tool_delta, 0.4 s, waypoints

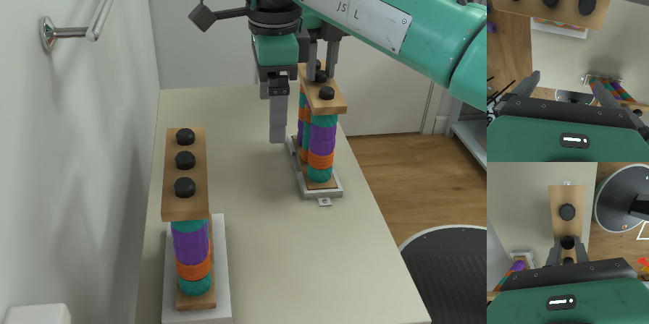R 135 397 814, 0 100 0, 97 0 24, 26. L 34 345 588, 0 100 -1, -8 1 100, 110. Base. Camera 616, -1 59 80, 100 2 0

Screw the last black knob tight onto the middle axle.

R499500502500500497515 L501499500 B500500500
